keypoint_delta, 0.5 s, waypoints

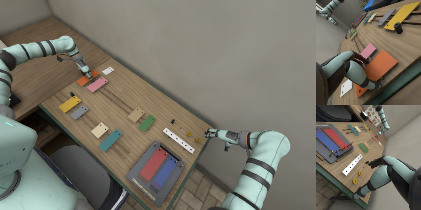R 316 573 177, 0 100 0, -79 0 61, 81, tips 13 -10 103, 18 89 104, 3 90 105. L -359 725 610, 1 100 -1, -79 1 61, 43, tips 13 -1 104, 12 -78 105, 5 -36 62. Base. Camera 1599, 10 85 51, 99 -11 0

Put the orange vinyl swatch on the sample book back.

R500500500t500500500i500500500m500500500 L500500500519500486482501515t501483500i501518500m500500497 B500500500
